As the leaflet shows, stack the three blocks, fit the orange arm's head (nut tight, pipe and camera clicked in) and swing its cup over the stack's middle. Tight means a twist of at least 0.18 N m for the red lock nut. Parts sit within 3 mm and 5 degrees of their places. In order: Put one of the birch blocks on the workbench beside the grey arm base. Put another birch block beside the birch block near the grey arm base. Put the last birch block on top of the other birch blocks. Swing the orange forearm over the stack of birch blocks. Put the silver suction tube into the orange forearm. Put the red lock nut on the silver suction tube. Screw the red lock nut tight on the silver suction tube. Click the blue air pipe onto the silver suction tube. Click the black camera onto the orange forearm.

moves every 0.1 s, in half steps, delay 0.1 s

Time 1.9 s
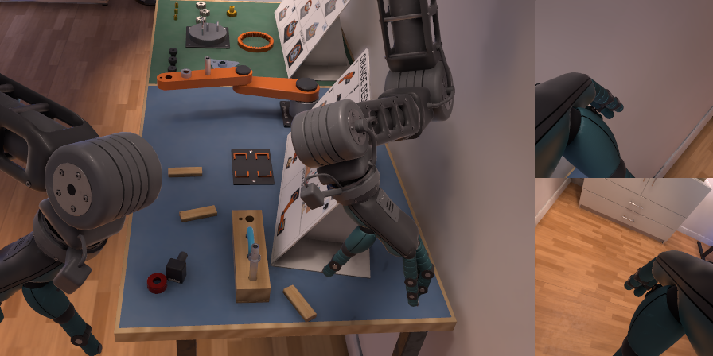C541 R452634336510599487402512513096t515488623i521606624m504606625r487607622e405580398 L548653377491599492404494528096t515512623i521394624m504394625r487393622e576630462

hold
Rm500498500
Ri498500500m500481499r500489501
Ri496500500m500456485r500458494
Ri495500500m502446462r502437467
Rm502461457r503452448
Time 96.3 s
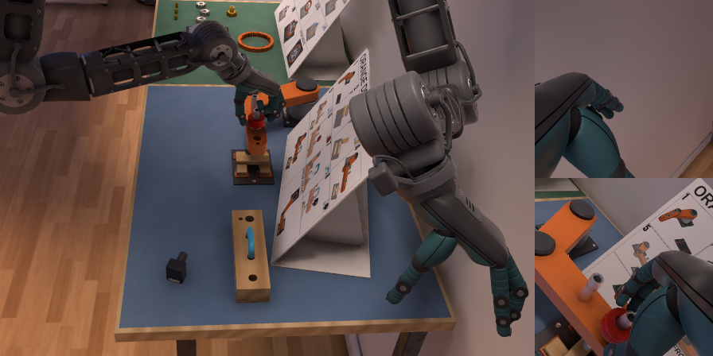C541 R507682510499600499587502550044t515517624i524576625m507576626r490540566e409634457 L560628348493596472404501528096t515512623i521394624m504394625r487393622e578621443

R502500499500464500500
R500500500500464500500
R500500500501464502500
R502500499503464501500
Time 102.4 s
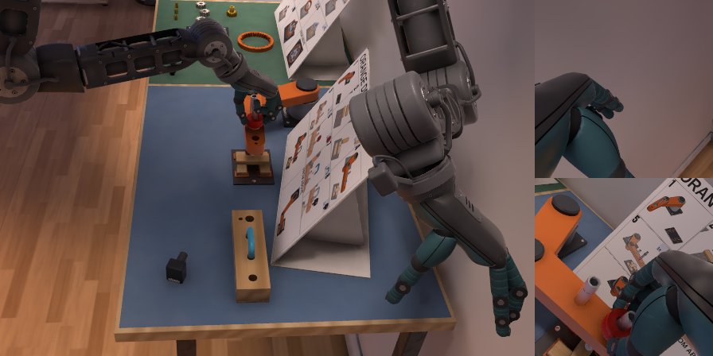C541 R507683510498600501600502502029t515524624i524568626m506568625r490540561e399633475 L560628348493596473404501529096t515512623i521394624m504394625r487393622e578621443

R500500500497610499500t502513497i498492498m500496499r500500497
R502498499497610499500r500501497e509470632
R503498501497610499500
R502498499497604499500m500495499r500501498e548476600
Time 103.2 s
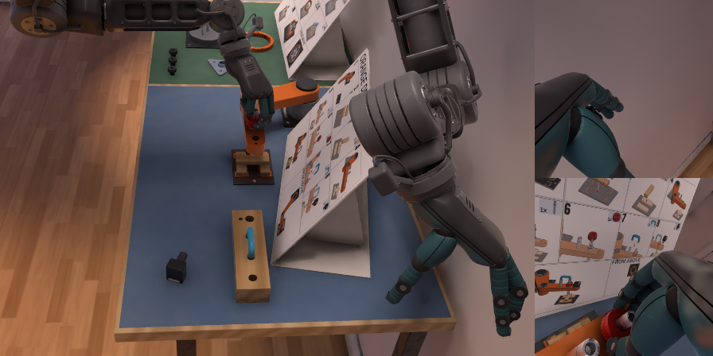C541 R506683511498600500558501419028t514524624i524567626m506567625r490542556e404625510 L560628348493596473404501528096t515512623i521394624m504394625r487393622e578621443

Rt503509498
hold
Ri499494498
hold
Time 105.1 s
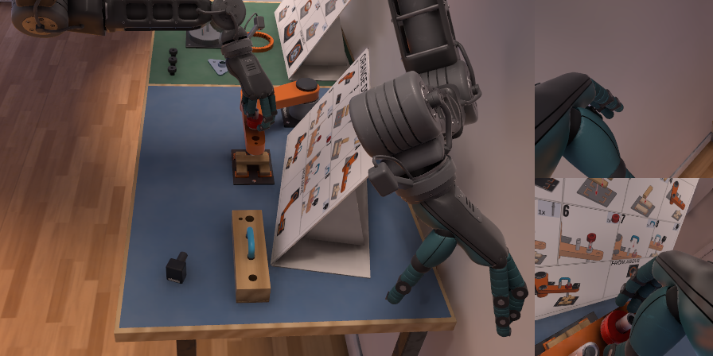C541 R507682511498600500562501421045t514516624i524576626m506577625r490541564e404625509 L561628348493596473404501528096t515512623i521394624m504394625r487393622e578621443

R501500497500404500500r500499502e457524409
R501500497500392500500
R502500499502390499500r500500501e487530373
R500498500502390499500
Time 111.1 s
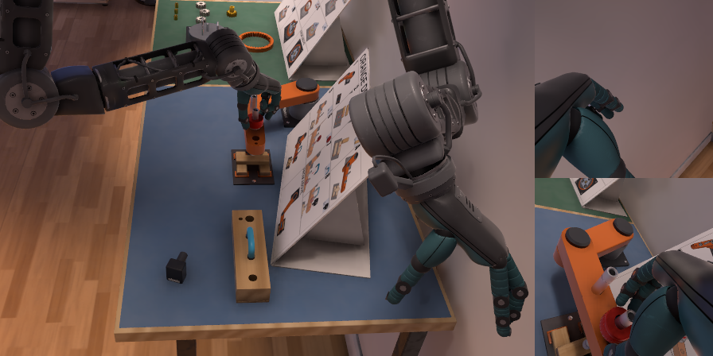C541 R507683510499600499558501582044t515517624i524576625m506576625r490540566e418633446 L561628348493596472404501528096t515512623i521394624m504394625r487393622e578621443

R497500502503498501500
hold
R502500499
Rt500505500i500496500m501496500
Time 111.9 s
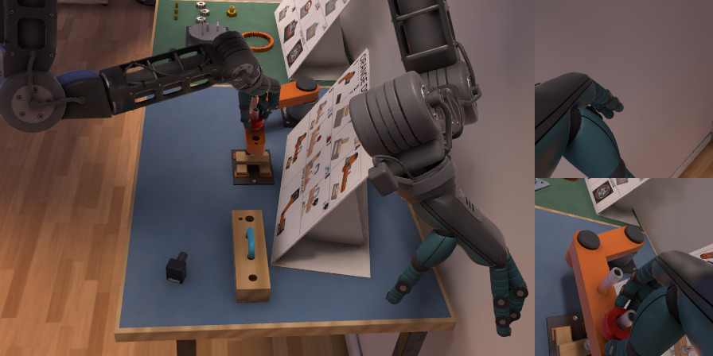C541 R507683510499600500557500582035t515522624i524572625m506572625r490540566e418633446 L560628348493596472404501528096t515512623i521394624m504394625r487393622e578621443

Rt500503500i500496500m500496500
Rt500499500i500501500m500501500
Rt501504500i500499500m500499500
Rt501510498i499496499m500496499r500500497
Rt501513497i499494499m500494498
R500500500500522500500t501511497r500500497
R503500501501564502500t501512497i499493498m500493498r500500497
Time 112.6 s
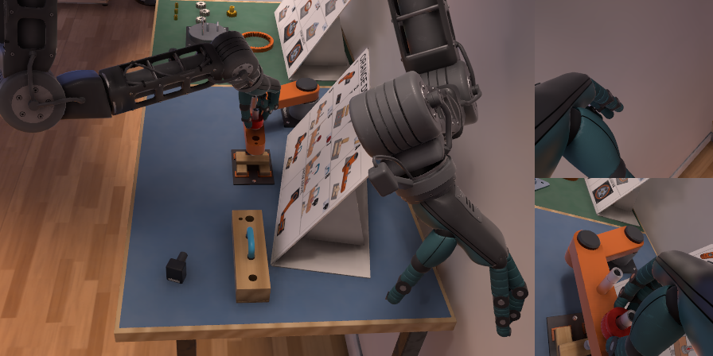C541 R507683510499600500561500580029t515525624i524569625m507569625r490540563e416633447 L561628348493596472404501528096t515512623i521394624m504394625r487393622e578621443

R501500502501596502500i499493499
R501498502500608500500r500500497
R503498501497610499500m499495499r500501497
R503500501497610499500e449476656
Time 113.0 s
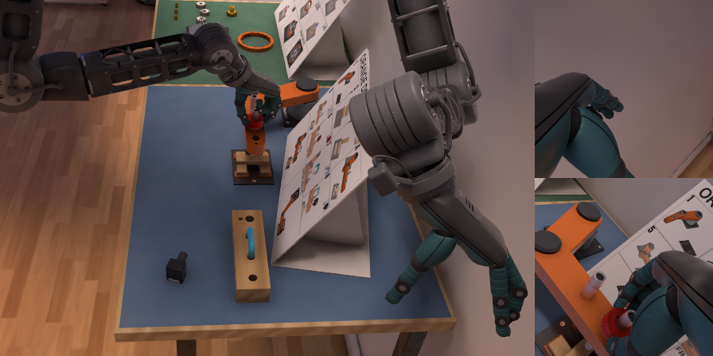C541 R507683510498600501595502530029t515524624i524568625m507568625r490540559e400633474 L560628348493596473404501529096t515512623i521394624m504394625r487393622e578621443

R502500499497610499500
R502500499497610499500i499495499r500501498e498466637
R502500499497610499500
R502500499497610499500e542472610
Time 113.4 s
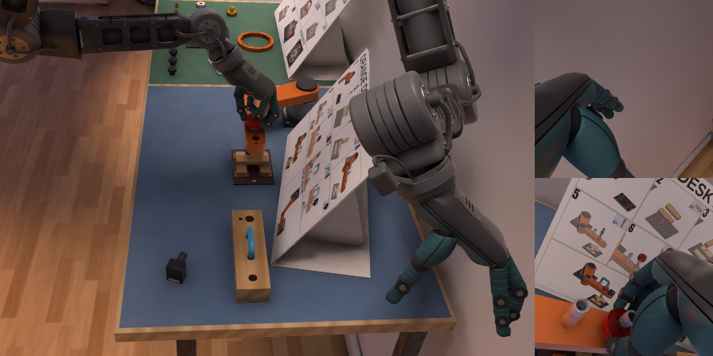C541 R507683511498600501590502456029t514524624i524568625m506568625r490542557e398627502 L560628348493596473404501529096t515512623i521394624m504394625r487393622e578621443

R502500499497588499500r500501499
R502500499498546501500
R502500499498514501500
hold
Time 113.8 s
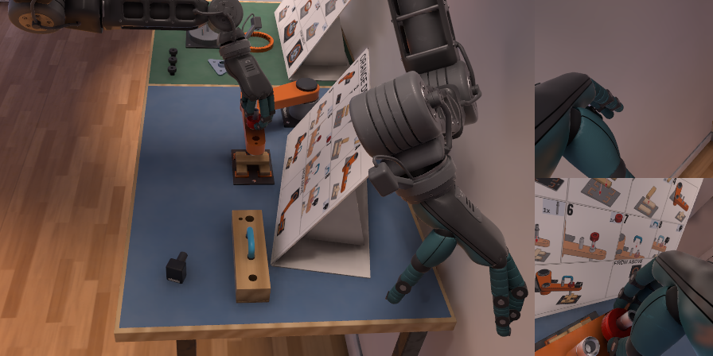C541 R507683511499600501559501419029t514524624i524568625m506568625r490543555e404624512 L560628348493596473404501528096t515512623i521394624m504394625r487393622e578621443

hold
Rt501506499i500497499m500498499
Rt501500500i500500501m500499500
Rt500498500i500502500m500502500
Rt500496500i500505500m500505500
Rt501494500i500508499m500508500r500499503
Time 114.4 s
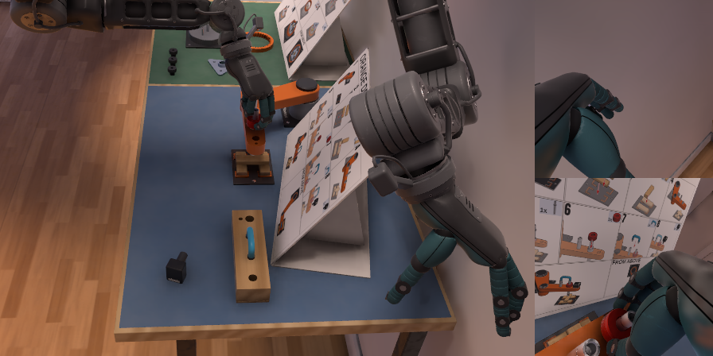C541 R507683511499600500558501419034t513521624i524570626m506570625r490543555e404624512 L560628348493596472404501528096t515512623i521394624m504394625r487393622e578621443

Rt501494500r500498506
Rt501498500r500497506
Rm501501500r500499506
R500500500500478500500r500500504
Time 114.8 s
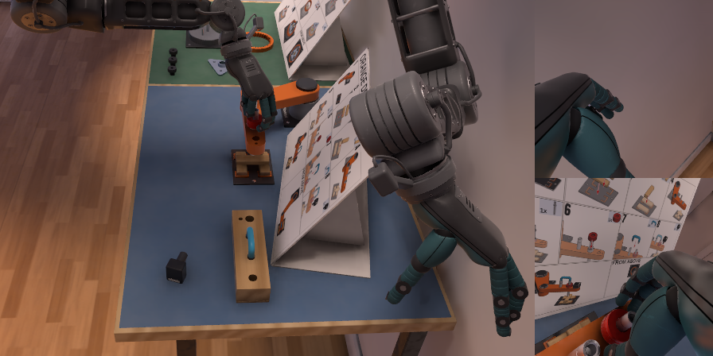C541 R507683511499600500558501419045t514517624i524577625m506576625r490540563e404624512 L560628348493596472404501528096t515512623i521394624m504394625r487393622e578621443

R500500500500436500500r500500503
R499500498500404500500r500500502e456524410
R499500498500392500500
R502498499500390500500e485532374
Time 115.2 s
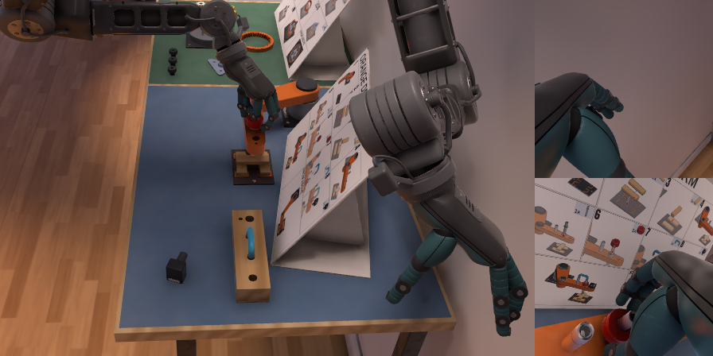C541 R507683511498600500589502454044t515517624i524577625m507576625r490540566e397628497 L560628348493596472404501528096t515512623i521394624m504394625r487393622e578621443

R502498499502390499500
R502498499502390499500
R500500500503390501500e559524341
R501500502503390501500
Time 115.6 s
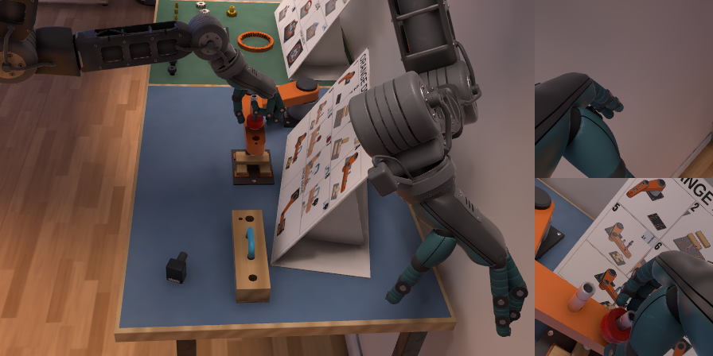C541 R507683510499600499596502528044t515517624i524577625m507576625r490540566e402634469 L560628348493596472404501528096t515512623i521394624m504394625r487393622e578621443

R500500500503390501500
R500498500503412501500
R500500500502454503500
R497500502502486503500
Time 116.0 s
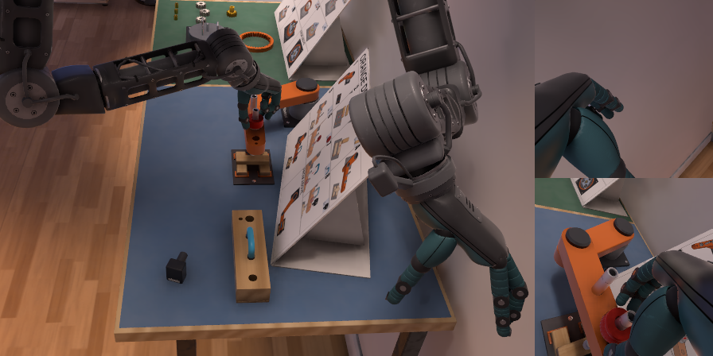C541 R507683510499600499558501581044t515517624i524577625m507576625r490540566e418633447 L561628348493596472404501528096t515512623i521394624m504394625r487393622e578621443

hold
hold
Rt500505500i500496500m500495500
R498500501502500499500
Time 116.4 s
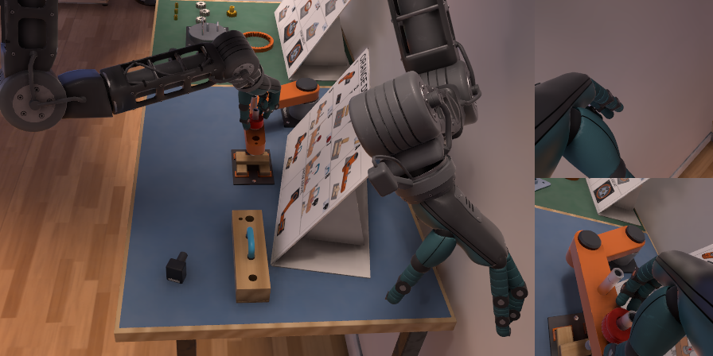C541 R507683510498600500557501582044t515517624i524577625m507576625r490540566e418633447 L561628348493596472404501528096t515512623i521394624m504394625r487393622e578621443

Ri500496500m500495500
Rt500503500i500496500m500495500
Rt500503500i500496500m500495500
Rt500503500i500496500m500498500
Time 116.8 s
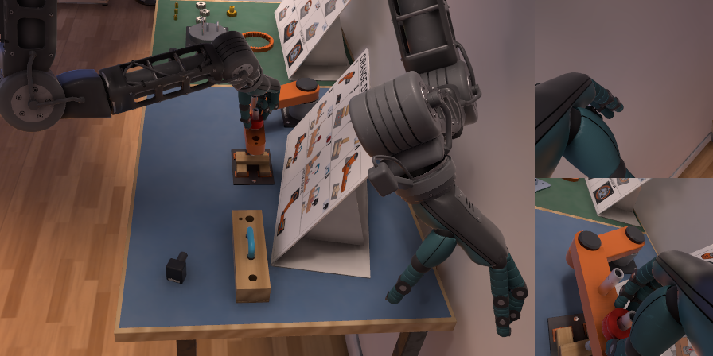C541 R507683510499600501557500582031t515523624i524569625m507569626r490540566e418633447 L560628348493596473404501528096t515512623i521394624m504394625r487393622e578621443

Rt500499500i500496500m500501499
R500500500500508500500t501500500i500501500m500499499
R500500500500542500500t501505499i499499500m500495499r500500499
R500500500500582500500t501510498i499497499m500494499r500500497
R498500501500604500500t500508499m500496499
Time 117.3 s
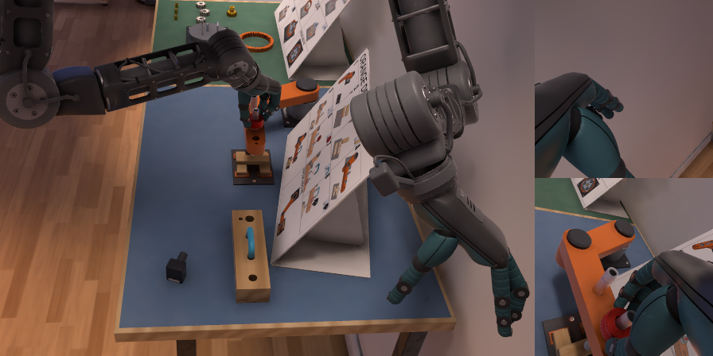C541 R507683510498600501577501564030t515524624i524569625m507568625r490540565e410634455 L561628348493596472404501528096t515512623i521394624m504394625r487393622e578621443

R498500501500610500500t501508499i500496499m499496499r500500497
R500500500498610501500t502509498i500496499m499495498r500500497
R500500500497610499500t502511498i499495499m500494498e461468656
R500500500497610499500t502512497m500494498r500500497
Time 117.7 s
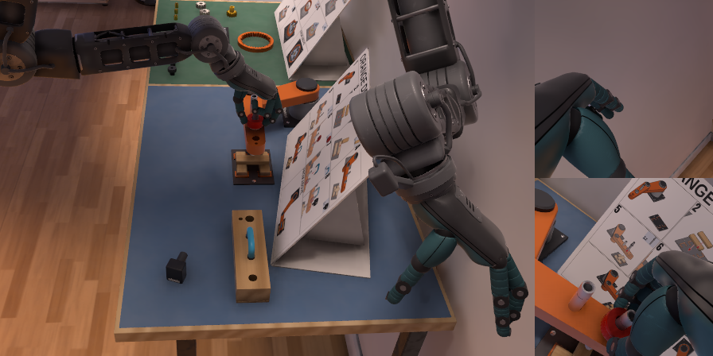C541 R507683510498600501600502493029t514524624i524569625m506568625r490540561e397631486 L560628348493596473404501529096t515512623i521394624m504394625r487393622e578621443

R500500500497610499500i499495499e509464632
R501500502498610501500r500501497
R500500500497604499500
R500498500497568499500
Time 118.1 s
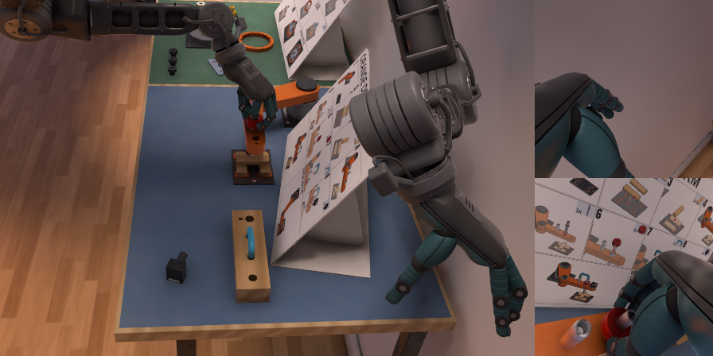C541 R506683511499600501568502427029t514524624i524569625m506568625r490541557e401623511 L560628348493596473404501529096t515512623i521394624m504394625r487393622e578621443

Rt502511498r500501499
R502500499498506501500
Re504504495
Rr500501499
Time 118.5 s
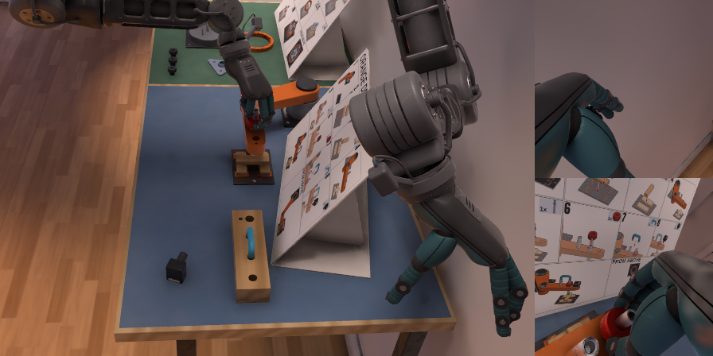C541 R506683511499600500558501419029t514524624i523568625m506568625r490542556e404623514 L560628348493596473404501528096t515512623i521394624m504394625r487393622e578621443

hold
Rt501509498i500496499m500496499
Rt500503500i500499500m500499500
Rt500499500i500501500m500501500r500499501
Rt500497500i500503500m500503500
R500500500t500495500i500505500m500505500
Rt501494500i500506500m500507500r500499504
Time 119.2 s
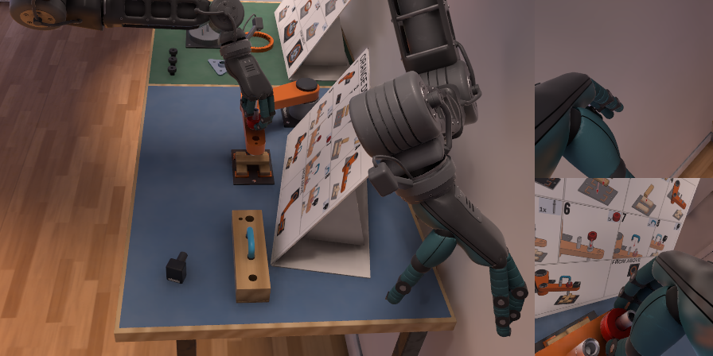C541 R507683511499600500558501419034t514521624i524571625m506570625r490542557e404623513 L560628348493596473404501528096t515512623i521394624m504394625r487393622e578621443

Rt501497500r500499505
Rr500498506
R500500500500492500500i500501500r500499505
R500500500500456500500m500501500r500500504
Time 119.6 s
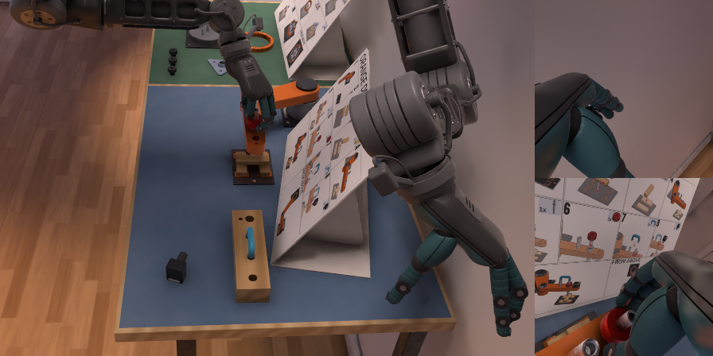C541 R507683511499600500560501420044t515517624i524576625m506576625r490540564e403623513 L560628348493596473404501528096t515512623i521394624m504394625r487393622e578621443

R500500500500418500500e458522430
R500500496500396500500
R502500496502392499500e474534383
R502498499502390499500
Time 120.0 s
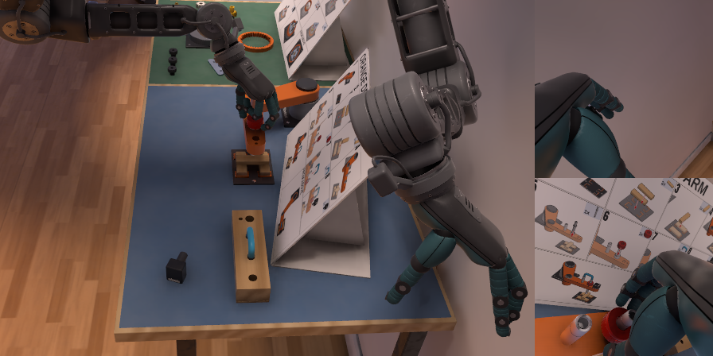C541 R507683510498600500593502463044t515517624i524576625m506577625r490541566e396628496 L560628348493596472404501528096t515512623i521394624m504394625r487393622e578621443

R502498499502390499500e520534350
R500498500502390499500
R500500500502390499500
R501500502503390501500
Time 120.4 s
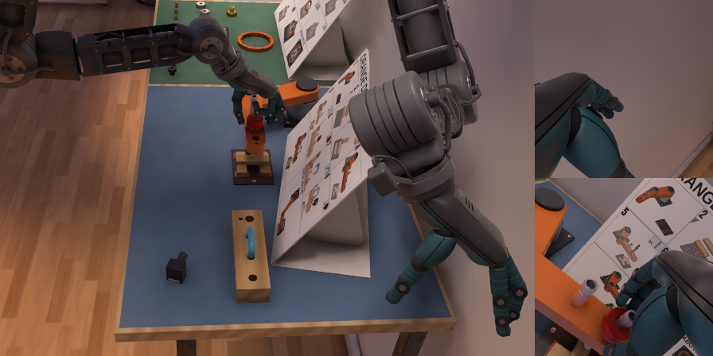C541 R507683510499600499593501537044t515517624i524576625m506577625r490541566e403634466 L560628348493596472404501528096t515512623i521394624m504394625r487393622e578621443

R500500500503396501500
R500498500503432501500
R498500501503470501500
hold
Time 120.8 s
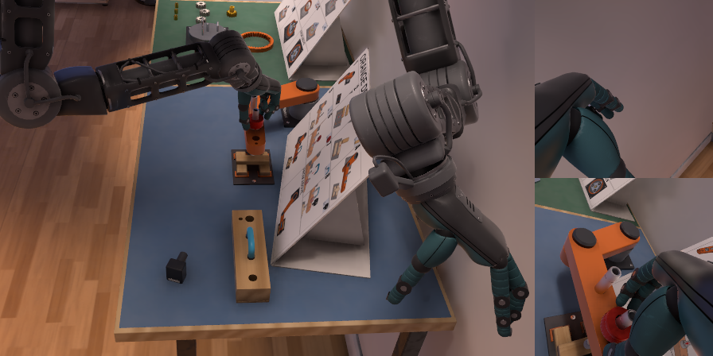C541 R507683510499600500557500582044t515517624i524576625m506577625r490541566e417633448 L561628348493596472404501528096t515512623i521394624m504394625r487393622e578621443

R500500500
Rt500505500i500496500m500495500
R500500500
R498500504499500503500t500505500i500496500m500495500
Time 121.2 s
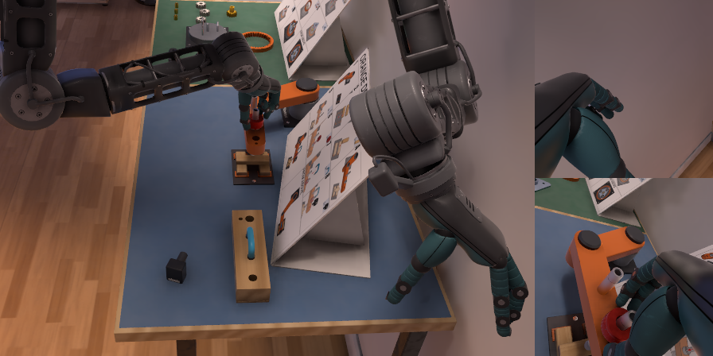C541 R507683510499600501556500583039t515520624i524574625m506574625r490541566e417633448 L561628348493596472404501528096t515512623i521394624m504394625r487393622e578621443

Rt500504500i500496500m500495500
R500500500t500504500i500496500m500495500
Rt500499500i500496500m500495500
Ri500496500m500501500
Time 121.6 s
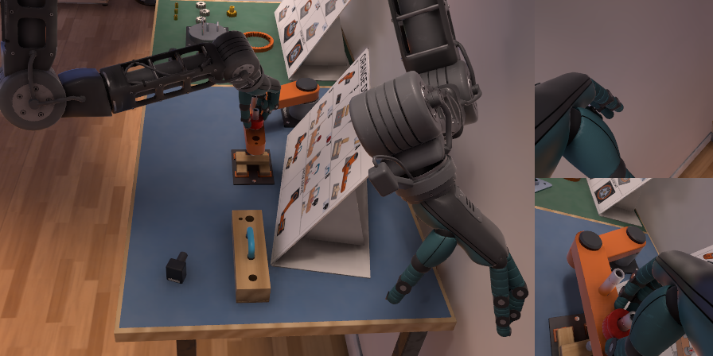C541 R507683511498600500556501583031t515522624i524568625m506569626r490541566e417633448 L560628348493596473404501528096t515512623i521394624m504394625r487393622e578621443

Ri500496500
Rt500506499i500499500m500497499
Rt501513498i499496499m500493498r500500498
Rt501511498r500500497
Rt500512497i499495498m500493498r500500497
R500500500500508500500i499494498r500500497
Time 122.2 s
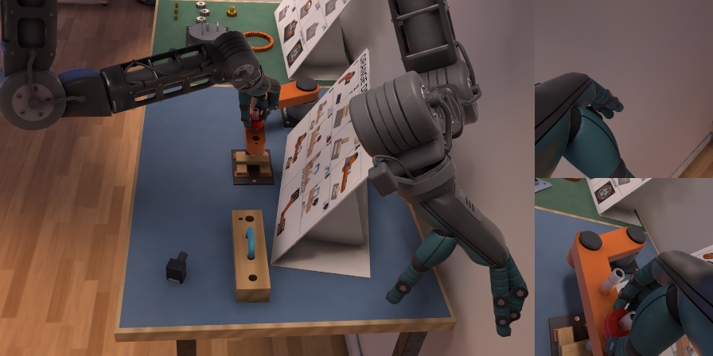C541 R507683510498600500556501583029t515524624i524567625m506569625r490541563e417633448 L560628348493596473404501528096t515512623i521394624m504394625r487393622e578621443

R500500500500544500500r500500497
R502500499499582498500r500500497
R502498499499604498500r500501497
R502498499497610499500t501514497m499492497r500501497
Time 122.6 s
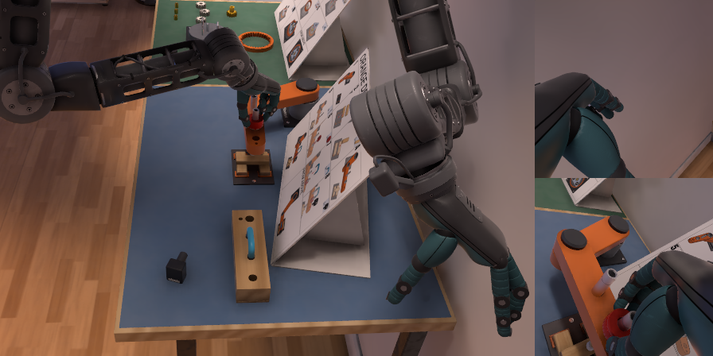C541 R507683511498600501583501556029t515524624i524567625m507569625r490541560e405634464 L560628348493596473404501529096t515512623i521394624m504394625r487393622e578621443

R501498497498610501500t502516496i499493498m499491497e439478655
R501500497497610499500t502517496i499492498m499490497r500501498
R501500497497610499500t501517496e487464643
R499500498497610499500r500501499
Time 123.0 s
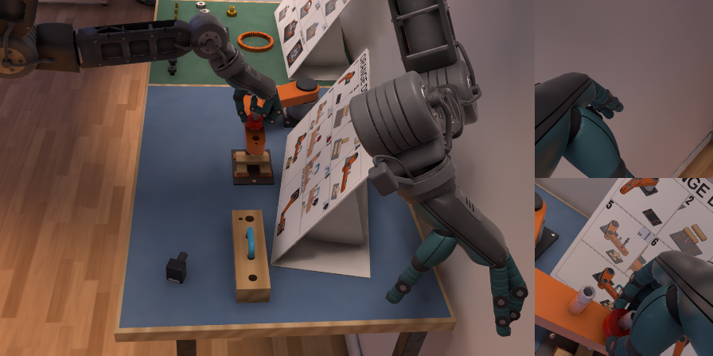C541 R507683511498600501599502483028t516525624i524567625m506568625r490542556e396628495 L560628348493596473404501529096t515512623i521394624m504394625r487393622e578621443

R501500497497610502500e534466615
R499500498497604502500
R499500498496568500500
R498500497497528499500
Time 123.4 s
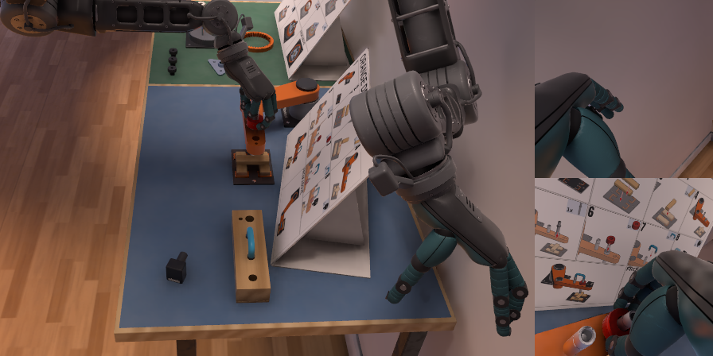C541 R507683511498600501562502422028t516525624i524567625m506569625r490543556e404622514 L561628348493596473404501529096t515512623i521394624m504394625r487393622e578621443

R498500497
hold
R499500498500500500500
hold
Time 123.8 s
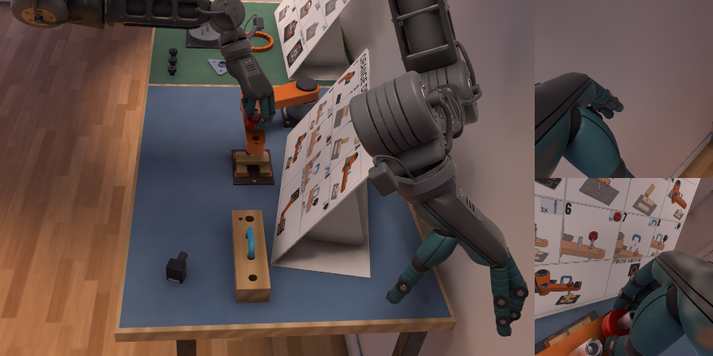C541 R507683511499600500558501418028t516525624i524567625m506568625r490543556e404622514 L561628348493596473404501528096t515512623i521394624m504394625r487393622e578621443

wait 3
Rt499517495
hold
hold
R499500498t499516496
Rt500508498i499496499m500495498
Rt500499500i500501500m500501500
Rt500498500i500503500m500502500
Rt500496500i500504500m500504500
R500500500t500494500i500507500m500507500r500499503
Rt499494500r500498506
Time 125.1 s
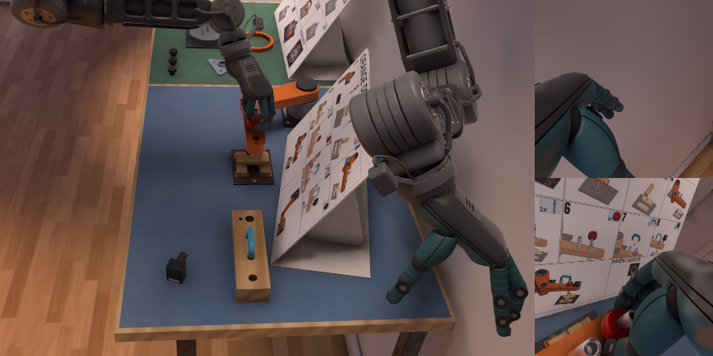C541 R507683511499600500558501418038t516520624i524572625m506573625r490542557e404622514 L560628348493596472404501528096t515512623i521394624m504394625r487393622e578621443

Rt499497500r500498506
Rr500499505
R500500500500474500500i500501500r500499504
R499500498501432502500r500500503
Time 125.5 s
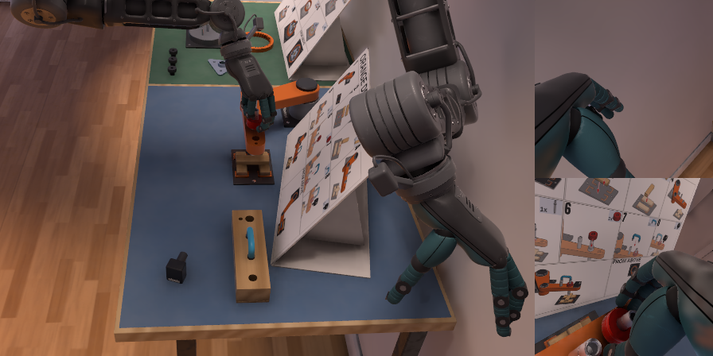C541 R507683511498600500567501426045t515517624i524576625m506577626r490540565e403623513 L561628348493596473404501528096t515512623i521394624m504394625r487393622e578621443

R498500497501402502500e454526411
R500498496500392500500r500500501
R502498499501390497500e484538372
R501498502502390499500
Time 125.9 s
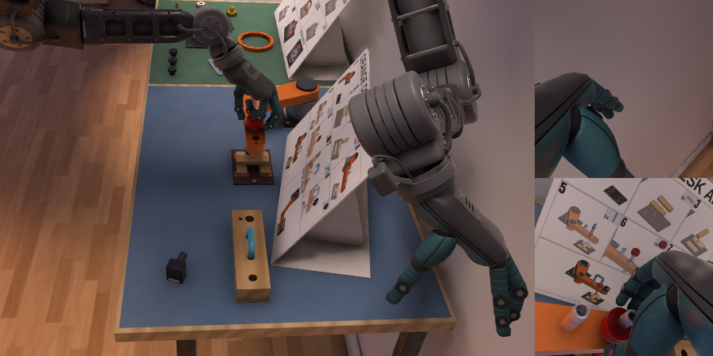C541 R507683511498600499600502492045t515517624i524576625m506577626r490540566e396629493 L560628348493596473404501528096t515512623i521394624m504394625r487393622e578621443

R500500500503390501500
R503500501503390501500
R501500502504390500500e580516342
R498500501503390501500
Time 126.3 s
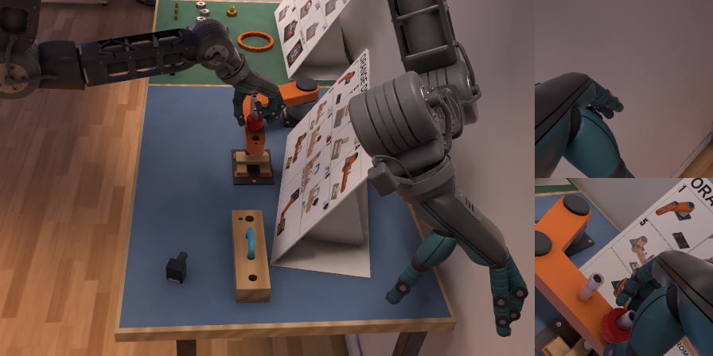C541 R507683511498600499583502555045t515517624i524576625m506577626r490540566e406634463 L560628348493596472404501528096t515512623i521394624m504394625r487393622e578621443

R497500499503416501500
R500500500504456502500
hold
hold
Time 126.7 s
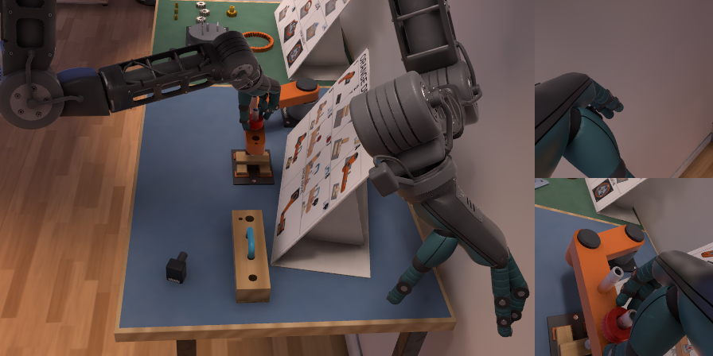C541 R507683510498600500557501582045t515517624i524576625m506577626r490540566e417634450 L560628348493596473404501528096t515512623i521394624m504394625r487393622e578621443

Rt500501500i500499500m500498499
Rt500505500i500496500m500495499
Rm500495500
Rt500504500i500496500m500496500
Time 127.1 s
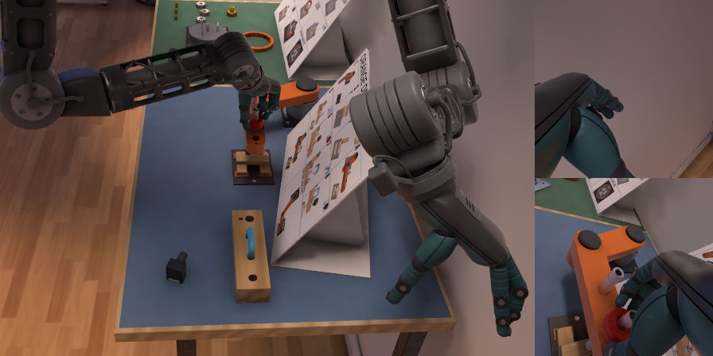C541 R507683510498600501557501582037t515521624i524573625m506572625r490540566e417634450 L560628348493596473404501528096t515512623i521394624m504394625r487393622e578621443

Rt500504500i500496500m500496500
Ri500496500m501496500
Rt500504500i500496500m501496500
Rt500499500i500496500m500501500
Rt500504499i500499500m500498499
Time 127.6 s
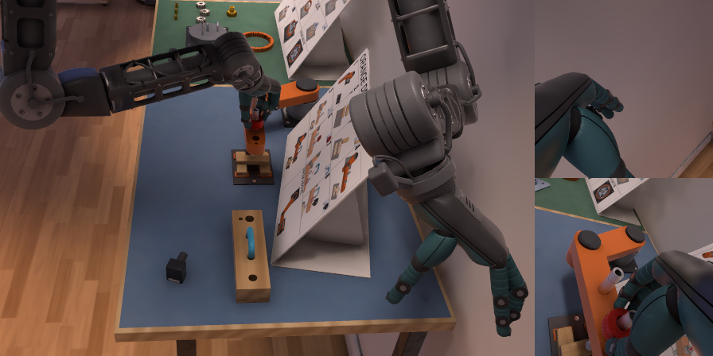C541 R507683510498600501557501582031t515523624i524569625m506569625r490540566e417634450 L560628348493596473404501528096t515512623i521394624m504394625r487393622e578621443

Rt501511497i499497499m500495498r500500498
Rt501514497i499496499m500494498r500500497
R500500500499526498500t501512498i499495499r500500497
R501498502499568498500t501512498i499494499m499493499r500500497
R501498502499598498500t501513497m499493498r500500497
R503498501499608498500t500512497m500494498r500500497
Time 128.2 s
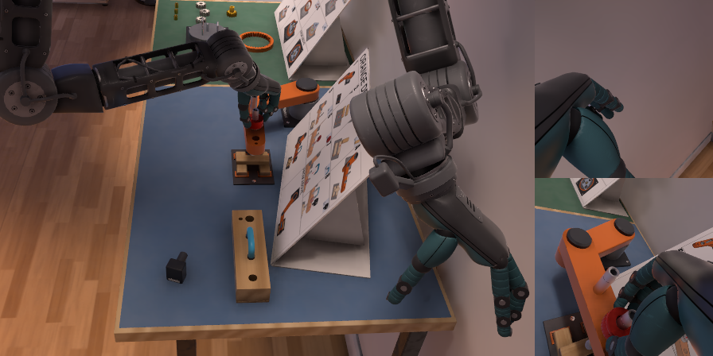C541 R507683510498600501578501562029t515525624i524568625m506568625r490540562e406634462 L560628348493596472404501529096t515512623i521394624m504394625r487393622e578621443

R502498499499610498500t501514497m500493498r500500497
R502498499499610498500t501516496i499493498m500493498r500501497
R502500499497610499500t501518495i499492497m500492497e478460651
R502500499498610501500i499492498r500501498
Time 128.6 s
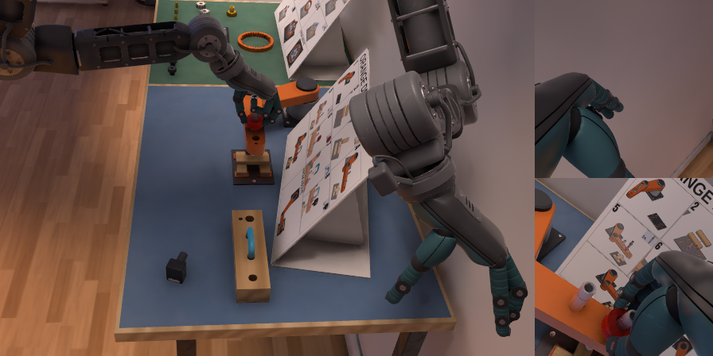C541 R507683511498600501598502481028t515525624i524568625m506568625r490541558e396628494 L560628348493596473404501529096t515512623i521394624m504394625r487393622e578621443

R502500499498610501500r500501499e528462621
R502500499497610499500r500501499
R501498497496584500500
R501498497497542499500
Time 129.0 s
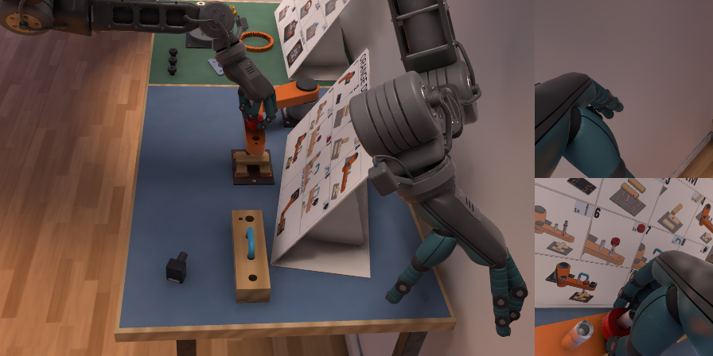C541 R507683511499600501566501425028t514525624i524568625m506568625r490542556e403621515 L560628348493596473404501529096t515512623i521394624m504394625r487393622e578621443

hold
hold
Rt502517496r500501499
Rt501508498i499496499m500496499r500501500
